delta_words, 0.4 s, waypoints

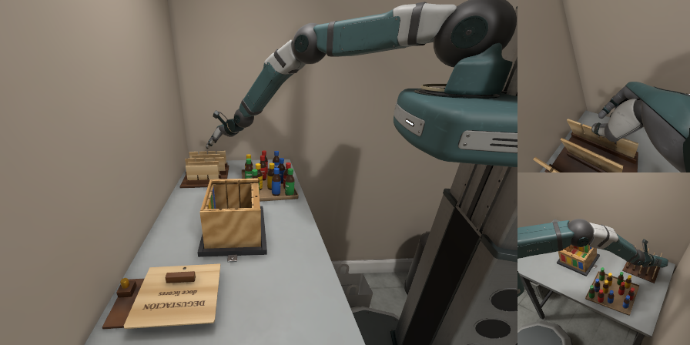R -222 339 1028, -69 72 -6, -9 0 100, 5, tips 15 32 124, 15 61 125, 6 44 74. Base. Camera 1254, 0 42 91, 100 1 0

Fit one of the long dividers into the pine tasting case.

R left 2 down 26 near 3 open 1t500500500i500501500m500500500 B500500500
